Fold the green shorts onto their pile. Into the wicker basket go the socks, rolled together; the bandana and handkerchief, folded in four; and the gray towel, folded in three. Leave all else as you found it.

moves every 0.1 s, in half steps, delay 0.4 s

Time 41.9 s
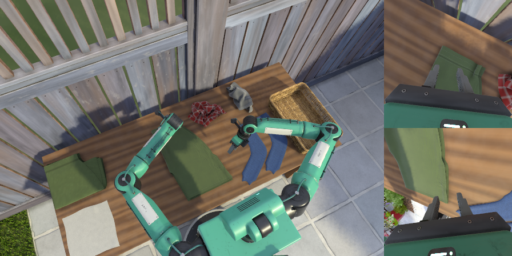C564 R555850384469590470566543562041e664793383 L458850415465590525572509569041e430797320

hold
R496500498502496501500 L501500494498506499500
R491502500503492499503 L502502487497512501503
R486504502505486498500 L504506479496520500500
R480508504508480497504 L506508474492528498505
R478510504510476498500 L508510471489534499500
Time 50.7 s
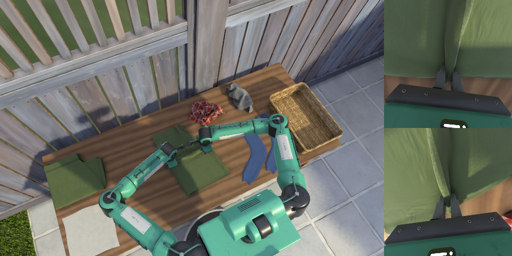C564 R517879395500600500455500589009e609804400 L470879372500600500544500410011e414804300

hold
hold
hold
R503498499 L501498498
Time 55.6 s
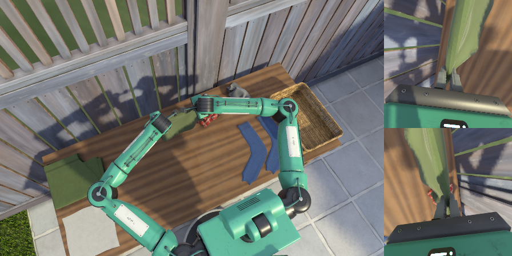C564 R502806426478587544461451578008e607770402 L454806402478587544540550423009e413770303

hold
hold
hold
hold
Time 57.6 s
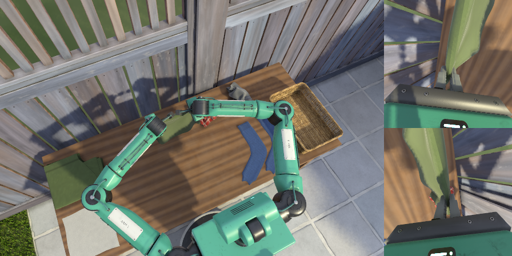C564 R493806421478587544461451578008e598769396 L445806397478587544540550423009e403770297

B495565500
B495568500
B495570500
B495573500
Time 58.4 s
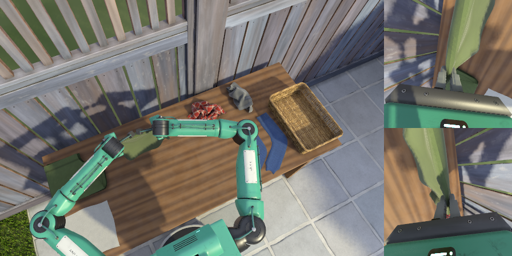C564 R447806394478587544461451578008e553770369 L400806370478587544539549423009e359770270

B495565500
B495561500
B496554500
B496548501
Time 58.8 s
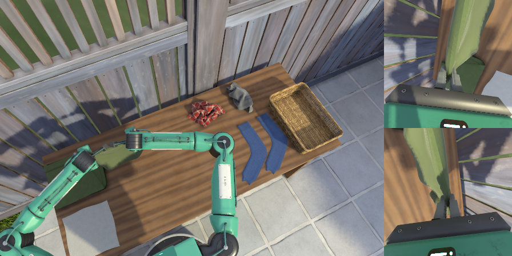C564 R421806378478587544461451578008e527770354 L374806354478587544540549423009e333770255

B497542500
B497535500
B498527500
B499519500
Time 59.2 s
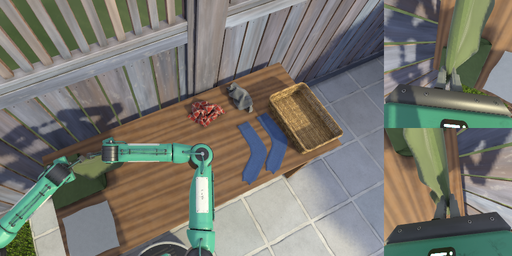C564 R400806366478587544461451578008e506770341 L353806342478587544540549423009e312770242

B500511500
hold
hold
hold
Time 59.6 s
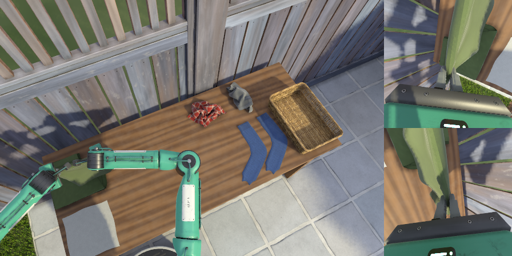C564 R390806359478587544461451578008e496770335 L342806336478587544540549423009e302770236

hold
hold
L499498497
hold
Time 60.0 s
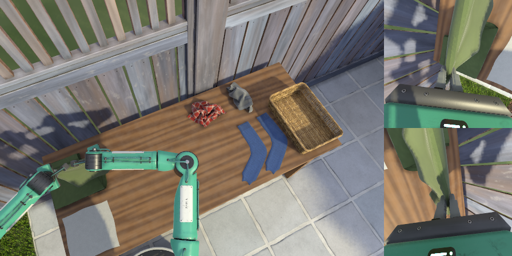C564 R390806360478587544461451578008e495770335 L342806336478587544540549423009e301770236

hold
hold
hold
hold
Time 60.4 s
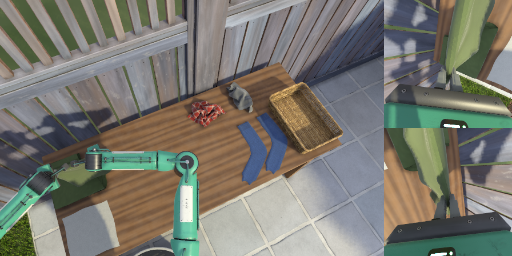C564 R389806359478587544461451578008e495770335 L342806335478587544540549423009e301770236

hold
hold
hold
hold
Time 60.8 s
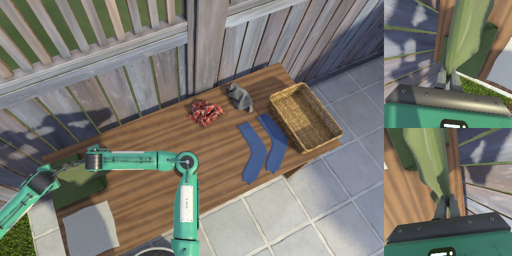C564 R389806359478587544461451578008e495770335 L342806336478587544540549423009e301770236

hold
R497498501 L496498500
R491498504 L491498504
R481500511502500501500 L481498511502500501500
R473500518504500502500 L474500516504500502500
R464500522505500503500 L464500522505500503500
R457500528505500503500 L455500527505500503500
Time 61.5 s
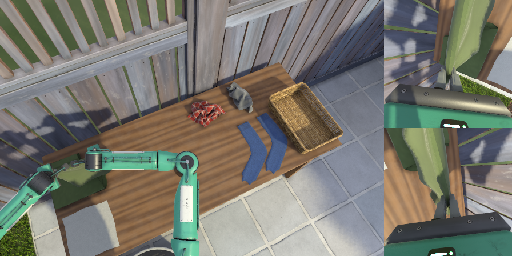C564 R389806360478587544461451578008e495770335 L342806336478587544540549423009e301770236

R451500531505500503500 L451502531505500503500
R450500533507500504500 L450502533505500503500
R450500533507500504500 L450500533507500504500
R452502534507500504500 L450500533507500504500
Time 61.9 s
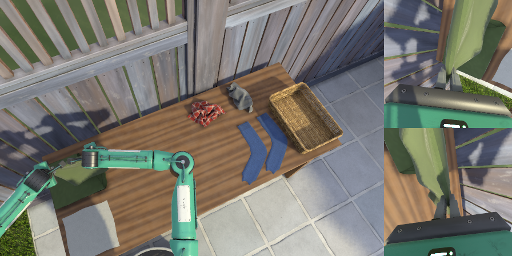C564 R382807364477586546462449577008e487771335 L335807340477586546539551424009e301772235

R449502535507500504500e445502490 L450500533507500504500e505504507
R449502535507500504500 L450500533507500504500
R449498535507500504500 L450500533507500504500
R450500533507500504500 L450502533505500503500
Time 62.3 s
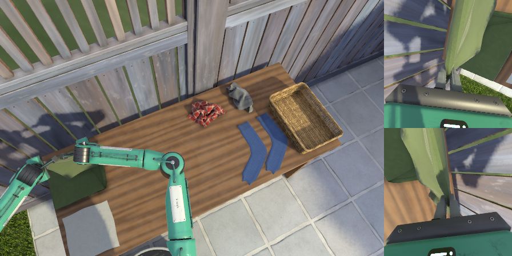C564 R371808372476584549462445575008e477772333 L324808348475584549538555426009e301774236

R450500533507500504500 L450502533504500504500
R449500535507500504500 L450500533506500505500
R452500532507500504500 L453500530507500504500
R455498531506500505500 L454498528505500503500
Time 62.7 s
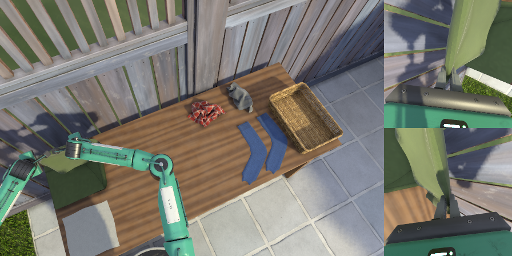C564 R360809379474581552463442573008e465772330 L313809355474581552537559428009e302775237

R462498526 L462498526505500503500
R472498520505500503500 L472498520
R482498513 L482500513504500502500
R489498508 L489498508
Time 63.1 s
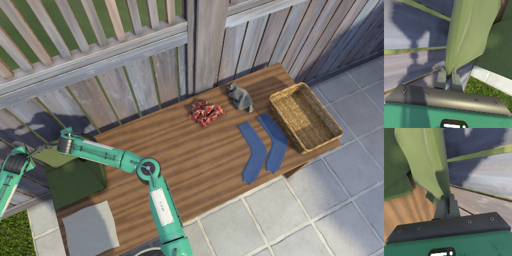C564 R351809386473579555464439571008e455773327 L303809362472579555536562430009e303776239

L496496503
hold
hold
hold
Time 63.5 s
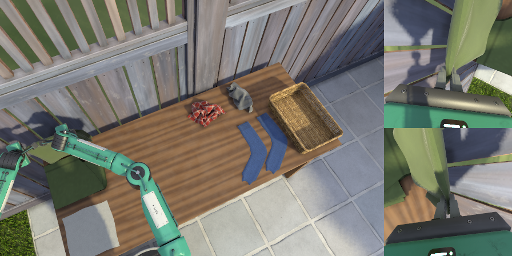C564 R343810391472577557465436569008e445775322 L295810367471577557535564431009e305777242

R504496497502500501500
L504496497
hold
L505494498
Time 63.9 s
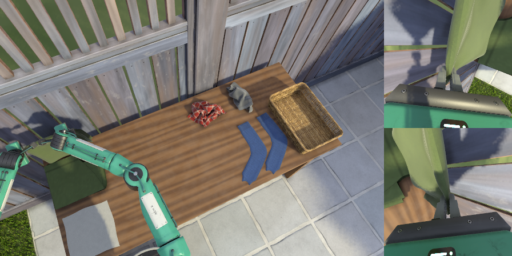C564 R343810391472577557465436569008e445775322 L295810367471577557535564431009e305777242

hold
hold
hold
hold
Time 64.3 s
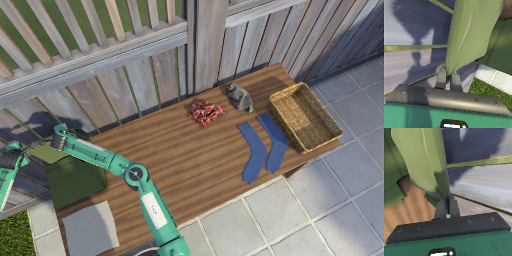C564 R342810391471577557465436568008e445775322 L295810367471577557535564431009e305777242

hold
hold
hold
hold
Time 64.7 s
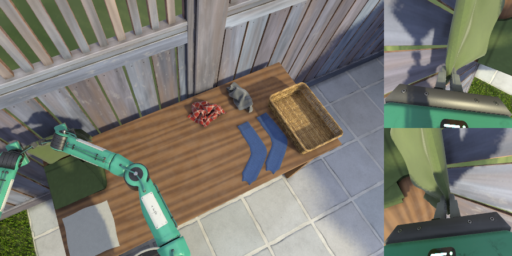C564 R342810391471577557465436568008e445775322 L295810367471577557535564431009e305777243

hold
hold
hold
hold
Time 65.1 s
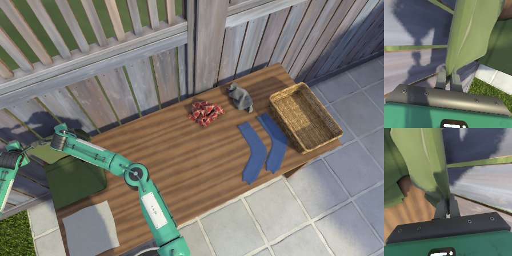C564 R342810391471577557465436568008e445775322 L295810367471577557535564431009e305777243

hold
hold
R505500494 L504500493
R508506488 L506506488502500501500e496500498
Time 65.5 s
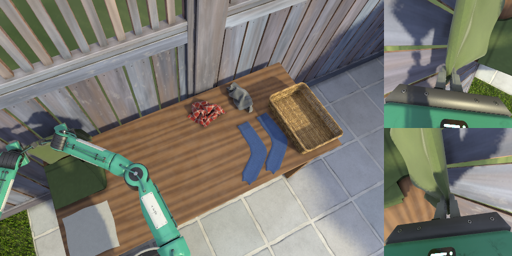C564 R342810391471577557465436568008e445775322 L295810367471577557535564431009e305777243

R513514479 L511514479
R515520474 L514520473
R520526470e525510513 L514526467
R518526469501500503500 L516526468501500503500
R518526469 L516528468
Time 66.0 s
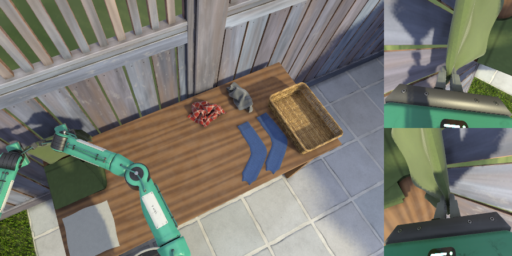C564 R343811390471577557465436568008e446775322 L295811366471577557535564432009e305777241

R518526469 L515528470502500501500
R518530469502500501500 L515530470502500501500
R518530469 L515528470504500502500e488510480
R517530471504500502500 L517528471
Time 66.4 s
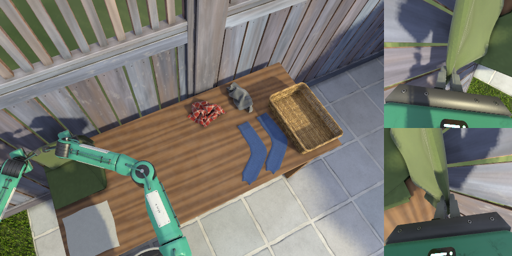C564 R346817384471576558466435568008e454777327 L298817360470576558534565432009e299781235

R519528471 L517528471502500501500
R519530471502500501500 L517530471501500503500
R518532469502500501500 L515530470504500502500
R517530471504500502500 L515528470504500502500
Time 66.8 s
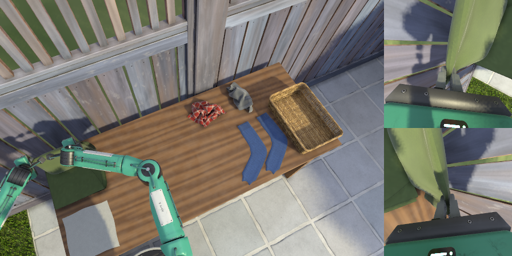C564 R349824377470575559466434567008e459781329 L301824354470575559534567433009e296783229

R517528471 L515530470
R519528471502500501500 L517528471504500502500
R519530471504500502500e510512503 L517528471
R517530471 L515530470503500504500
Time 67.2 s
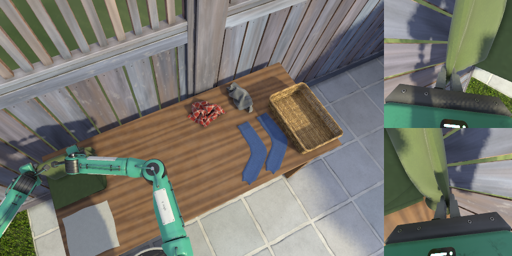C564 R352830372470574560467433566008e462783330 L304830348469574560533568434009e294786225

R517530471 L514530471
R519532471502502501500 L515532470502500501500
R519528471504502502500 L514528471504500502500
R517528471504500502500 L515528470
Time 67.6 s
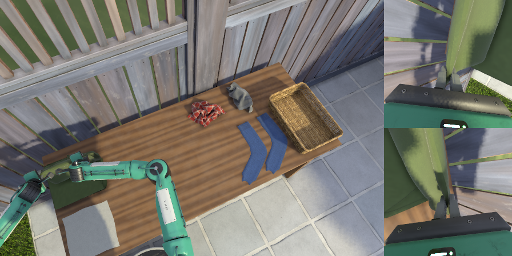C564 R355837366468572562468431564008e466787331 L307837342469572562532569436009e292790220

R517528471 L514528471504500502500
R517532471502500501500 L514528471
R517530471504500502500 L517530471504500502500
R519530471504500502500 L515530470
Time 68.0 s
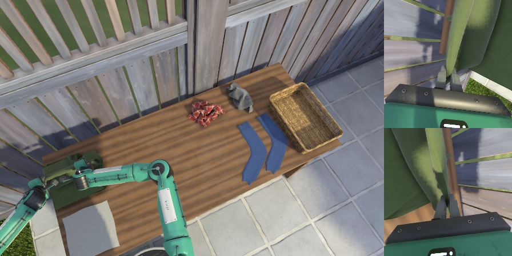C564 R358844360468571563469429563008e469791331 L310844336468570563531571437009e290794215

R519530471504500502500 L515530470503500504500
R516530472e501514498 L514528471
R517530471502500501500 L514530471
R517528471504500502500 L514530471502498501500
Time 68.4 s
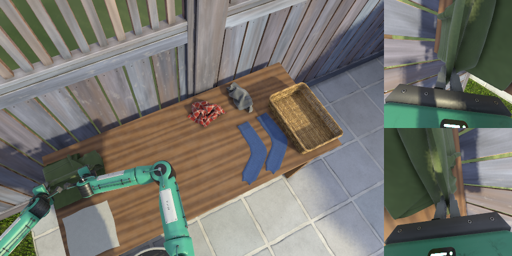C564 R361851353467569564469428562008e471795331 L314851330468569565531573438009e290798211

R517530471 L515530470504498502500e499514488
R517530471 L515530470
R517530471 L515528470
R517528471 L515528470
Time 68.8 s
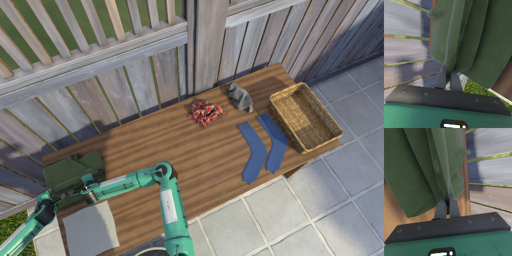C564 R364858348467568566470426561008e472799331 L316858324467568566530574439009e289802208

R518524473 L514524473
R514520480 L511520479
R509512487 L508512484
R505504494
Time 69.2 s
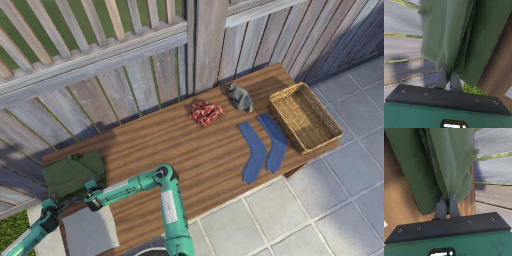C564 R367864341466567566470426560008e473803330 L319864317466566567530575441009e289805205

hold
hold
hold
R502496501500502500504 L500498500499500502510
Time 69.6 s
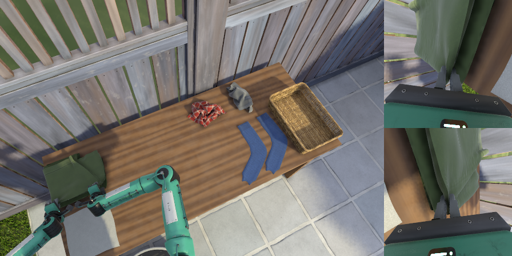C564 R369868338466567566470426560008e473806330 L322868314467566567530575441009e289807203

R501492503500502500521 L499494502499500502520
R502488501 L500488500
R505486494500500500503 L504488493
R511486483 L511486483
R515486470e501490503 L517488471500500500504
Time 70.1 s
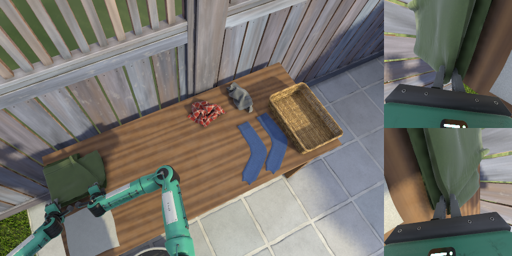C564 R369868338467567567471426560029e473805330 L321867314466566567529575441029e289806203

R519488463 L521488463
R523488463500500500503 L522488462498500499500
R534484468495500497500 L523482463493500496500
R546474472488500494500 L524474461488500494503
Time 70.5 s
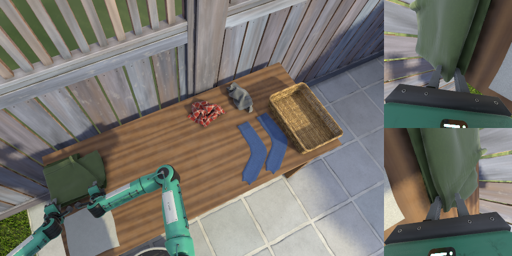C564 R371866335467567566471426560032e474804330 L323866311466566567529575440033e288806201

R557464475482500491500 L527464460482500491500
R565458474479500489503 L528460458479500489500e493462501
R566454475477500488500 L528456458477500488500
R568456476476500486500 L528456458474500489503
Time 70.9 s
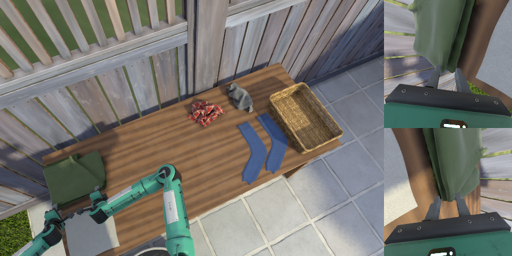C564 R377862328468570564469429563035e477802332 L327862302468570564531571437036e287804197

R568456476476500486500 L529456456474500489500
R565458477477500488500 L526456457477500488500
R555464481480500490500 L523464464480500490500
R539474486486500493503e532478503 L517474475486500493500
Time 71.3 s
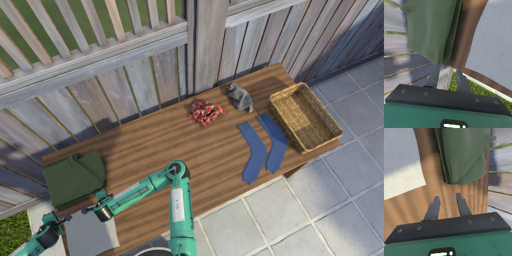C564 R391853323475582551463443574038e489796334 L333854293474582551537557426039e286796197

R520486492 L509486487491500495500
L503496495
R503498499
hold
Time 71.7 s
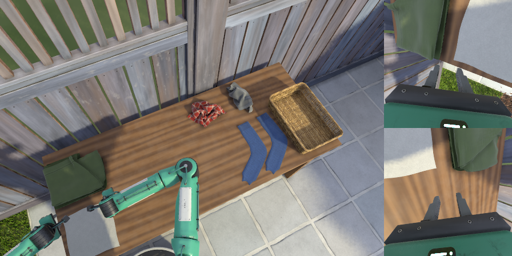C564 R402846319480590539460456580041e498790335 L337846286480590539540543419039e285791197

hold
hold
hold
hold
L500498500
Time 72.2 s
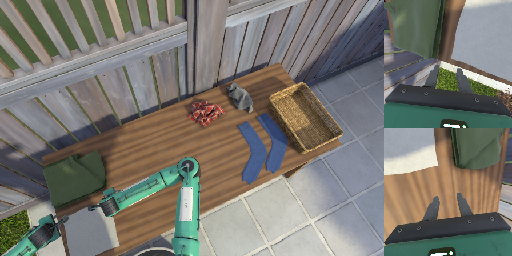C564 R403846319481590538460457581041e499790335 L337846286481591537541542419039e285791197

hold
L502500501
R503498499
L503498499
hold
B500497500
L501498498 B500493500
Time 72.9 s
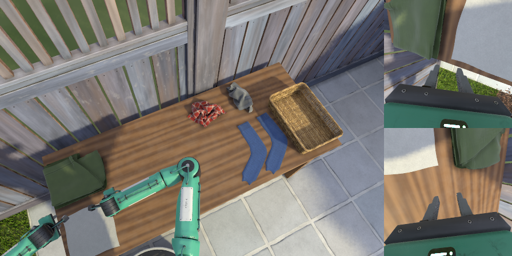C564 R403846318481590538460457581041e499790335 L337846286481591537541542419039e285791197

B500488500
B500483500
R504500500 B500477500
B500472500
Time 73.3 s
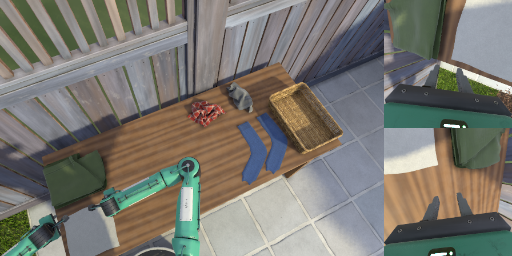C564 R403846319481590538460457581041e500790335 L338846286481591537541542419039e286791198

B499468500
B499463500
R503498499 B499459500
B500454500
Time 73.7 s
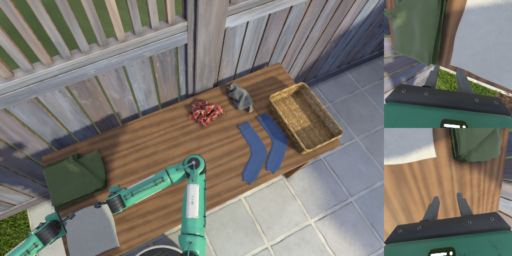C564 R412846323481590538460457581041e508790339 L346846291481591537541542419039e294791202

B500450499
B499447499
B499443500
B499440500
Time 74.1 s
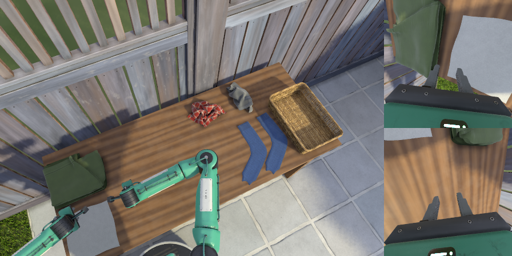C564 R425846329481590538460457581041e519790345 L359846297481591537541542419039e305791207

B500436500
B499433499
B499431499
B499429500
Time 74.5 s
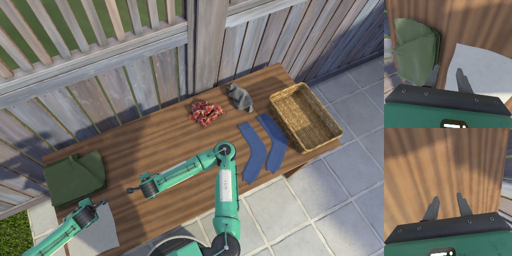C564 R449846341481590538460457581041e545790357 L383846308481591537541542419039e331791220

B499427500
B499427500
B499425499
B499423500
